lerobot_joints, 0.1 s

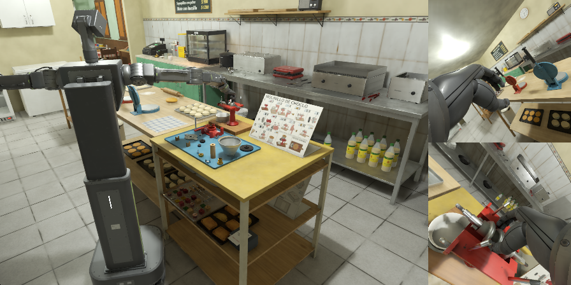R joints 45 81 -61 50 69 -41 39, 413 -771 181, -1 -4 -100, 53 -85 3, 39, tips 13 18 104, 20 70 105, 5 69 105, -8 34 55, -18 33 50. L joints 76 90 -88 115 64 -2 30, 538 326 347, 56 -35 -75, -74 21 -64, 26, tips 12 -20 104, 20 -58 105, 5 -59 105, -9 -34 56, -18 -33 50. Torso joints 898. Base. Camera -1466 -373 765, 90 -13 -42, -16 -99 -3
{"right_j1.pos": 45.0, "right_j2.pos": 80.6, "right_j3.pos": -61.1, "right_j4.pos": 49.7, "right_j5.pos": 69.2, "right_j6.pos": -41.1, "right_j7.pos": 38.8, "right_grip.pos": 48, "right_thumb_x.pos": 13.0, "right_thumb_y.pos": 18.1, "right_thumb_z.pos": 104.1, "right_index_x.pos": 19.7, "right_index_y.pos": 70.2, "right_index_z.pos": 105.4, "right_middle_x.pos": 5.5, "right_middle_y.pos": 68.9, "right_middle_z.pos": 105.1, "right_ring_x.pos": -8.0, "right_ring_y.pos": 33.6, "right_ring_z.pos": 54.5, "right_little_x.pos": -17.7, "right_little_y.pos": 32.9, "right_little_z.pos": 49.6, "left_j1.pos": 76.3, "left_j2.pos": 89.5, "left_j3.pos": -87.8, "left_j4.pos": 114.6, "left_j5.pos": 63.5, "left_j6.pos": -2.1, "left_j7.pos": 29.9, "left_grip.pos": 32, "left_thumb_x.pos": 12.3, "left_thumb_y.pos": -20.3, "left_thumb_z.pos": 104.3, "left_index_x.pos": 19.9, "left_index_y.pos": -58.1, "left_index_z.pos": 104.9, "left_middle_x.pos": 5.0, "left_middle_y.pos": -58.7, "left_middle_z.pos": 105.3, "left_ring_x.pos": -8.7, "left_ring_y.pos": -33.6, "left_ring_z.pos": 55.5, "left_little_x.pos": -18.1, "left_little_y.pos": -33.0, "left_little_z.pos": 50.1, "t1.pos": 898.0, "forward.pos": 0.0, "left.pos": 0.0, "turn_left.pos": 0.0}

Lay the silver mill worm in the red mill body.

{"right_j1.pos": 44.9, "right_j2.pos": 80.6, "right_j3.pos": -61.2, "right_j4.pos": 49.8, "right_j5.pos": 69.2, "right_j6.pos": -41.1, "right_j7.pos": 38.8, "right_grip.pos": 57, "right_thumb_x.pos": 12.7, "right_thumb_y.pos": 9.1, "right_thumb_z.pos": 104.3, "right_index_x.pos": 20.1, "right_index_y.pos": 68.6, "right_index_z.pos": 105.4, "right_middle_x.pos": 5.5, "right_middle_y.pos": 68.2, "right_middle_z.pos": 105.3, "right_ring_x.pos": -8.0, "right_ring_y.pos": 33.6, "right_ring_z.pos": 55.9, "right_little_x.pos": -17.1, "right_little_y.pos": 32.9, "right_little_z.pos": 50.0, "left_j1.pos": 76.4, "left_j2.pos": 89.4, "left_j3.pos": -87.8, "left_j4.pos": 114.6, "left_j5.pos": 63.4, "left_j6.pos": -2.2, "left_j7.pos": 30.0, "left_grip.pos": 32, "left_thumb_x.pos": 12.2, "left_thumb_y.pos": -20.0, "left_thumb_z.pos": 104.2, "left_index_x.pos": 20.5, "left_index_y.pos": -58.9, "left_index_z.pos": 104.6, "left_middle_x.pos": 5.0, "left_middle_y.pos": -58.6, "left_middle_z.pos": 105.4, "left_ring_x.pos": -8.7, "left_ring_y.pos": -33.5, "left_ring_z.pos": 55.5, "left_little_x.pos": -17.4, "left_little_y.pos": -33.1, "left_little_z.pos": 49.6, "t1.pos": 897.9, "forward.pos": 0.0, "left.pos": 0.0, "turn_left.pos": 0.0}
